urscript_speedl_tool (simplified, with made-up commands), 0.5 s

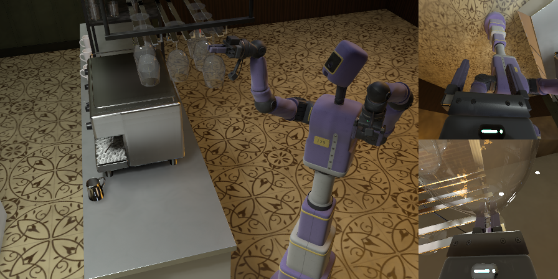R -4 590 1249, -88 -23 -42, 43 1 -90, 7. L 490 825 1054, 2 100 3, -86 0 51, 68. Camera 1666, -1 61 79, 100 2 0

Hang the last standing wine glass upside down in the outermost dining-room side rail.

right: speedl(in_tool([0.009, -0.076, -0.016, 0.14, 0.00, -0.03]), a=5)
right: rq_move(255)
left: speedl(in_tool([0.001, 0.001, 0.000, 0.00, 0.00, 0.00]), a=5)
left: rq_move(0)
